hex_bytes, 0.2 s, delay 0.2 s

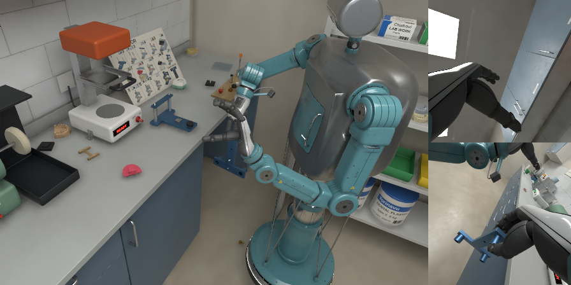R 117 653 927, 0 100 -1, -55 -1 -83, 25, tips 16 25 124, 25 66 125, 6 65 125. L 20 467 715, -97 -23 -1, -22 97 -10, 96, tips 15 12 123, 21 -106 124, 4 -106 125. Base. Camera 1703, 3 60 80, 100 -6 0

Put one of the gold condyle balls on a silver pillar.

8647EB6697FA7F57A0E457F0800800800800800800800800800800800800800800000800800800800800800800800800800800800
